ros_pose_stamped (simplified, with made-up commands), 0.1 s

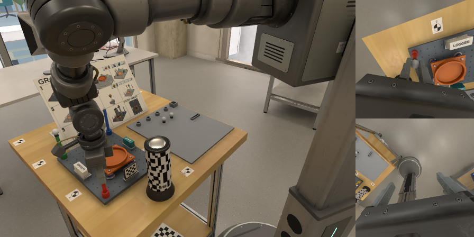R 330 -201 489, 0 0 -100, 0 -100 0, 110. L 116 649 97, 0 0 -100, 100 -2 0, 20. Base. Camera -428 604 601, 80 -28 -53, -34 -94 -1
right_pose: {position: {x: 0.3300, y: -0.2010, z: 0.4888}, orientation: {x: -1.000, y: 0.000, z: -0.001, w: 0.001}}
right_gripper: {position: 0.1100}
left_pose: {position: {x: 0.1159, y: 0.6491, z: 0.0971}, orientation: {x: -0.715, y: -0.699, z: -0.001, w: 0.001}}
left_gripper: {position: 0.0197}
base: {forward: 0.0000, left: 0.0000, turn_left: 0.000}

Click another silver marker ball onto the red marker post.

right_pose: {position: {x: 0.3298, y: -0.2015, z: 0.4891}, orientation: {x: -1.000, y: 0.000, z: -0.002, w: 0.001}}
left_pose: {position: {x: 0.1157, y: 0.6484, z: 0.1029}, orientation: {x: -0.715, y: -0.699, z: -0.001, w: 0.000}}
left_gripper: {position: 0.0014}
base: {forward: 0.0000, left: 0.0001, turn_left: 0.000}
